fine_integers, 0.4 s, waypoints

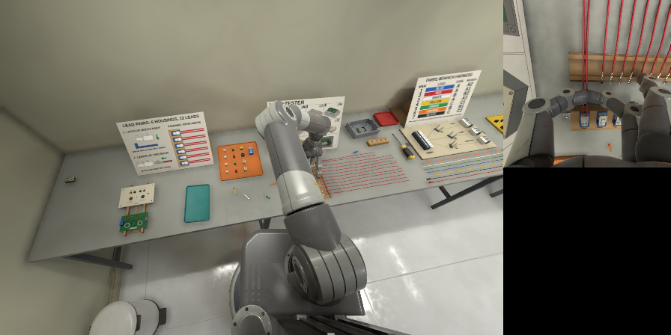R 635 -152 30, -8 -3 -100, -98 -19 8, 0, tips 0 -9 159, 30 95 176, 0 8 162, -30 94 176. Base. Camera 9 157 985, 53 0 -85, 1 -100 0
63491,-15215,2968,23612,-19545,-604,0,0,-889,15866,3034,9466,17634,0,805,16167,-3034,9416,17639,0,0,0

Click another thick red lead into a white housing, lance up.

63265,-14307,2995,23609,-19552,-625,0,0,738,14675,3034,9517,17589,0,-1998,13998,-3034,9440,17653,1,0,1
